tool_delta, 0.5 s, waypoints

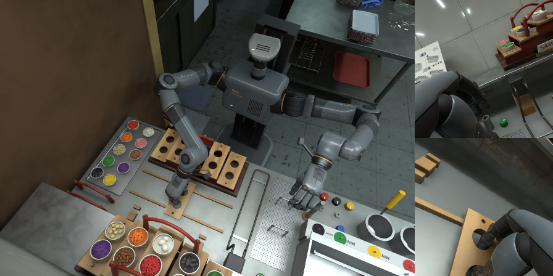R -92 1069 389, 0 100 0, -63 0 -78, 10, tips 16 27 124, 25 63 125, 6 44 75, -13 40 66. L 318 848 313, -38 88 -30, 25 41 88, 36, tips 17 -20 124, 26 -73 125, 6 -73 125, -15 -73 121. Base. Camera 1869, 2 84 55, 100 -3 0

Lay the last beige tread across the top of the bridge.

R500500483500500500490t501507499i499495498m500500495r500500495 L500500500500500500499t500500500i500499500m500500500r500500500
